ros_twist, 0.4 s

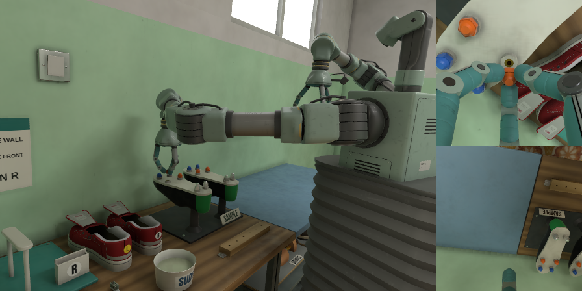R 379 -59 444, 0 0 -100, 0 100 0, 142, tips 0 -82 147, 71 41 147, -71 41 147. L 553 458 207, 0 -1 -100, -99 -14 0, 12, tips 0 14 146, 13 -7 146, -11 -6 146. Base. Camera -408 834 483, 84 -51 -17, -50 -86 6

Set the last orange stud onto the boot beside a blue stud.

right_twist: {linear: {x: 0.000, y: 0.000, z: 0.000}, angular: {x: 0.00, y: 0.00, z: 0.00}}
right_gripper: {position: 0.142}
right_thumb: {thumb_x: 0.000, thumb_y: 0.000, thumb_z: 0.000}
right_index: {index_x: 0.000, index_y: 0.000, index_z: 0.000}
right_middle: {middle_x: 0.000, middle_y: 0.000, middle_z: 0.000}
left_twist: {linear: {x: 0.002, y: 0.001, z: -0.031}, angular: {x: -0.01, y: 0.00, z: 0.12}}
left_gripper: {position: 0.000}
left_thumb: {thumb_x: 0.000, thumb_y: 0.000, thumb_z: 0.000}
left_index: {index_x: 0.000, index_y: 0.000, index_z: 0.000}
left_middle: {middle_x: 0.000, middle_y: 0.000, middle_z: 0.000}
cmd_vel: {linear: {x: 0.000, y: 0.000}, angular: {z: 0.000}}
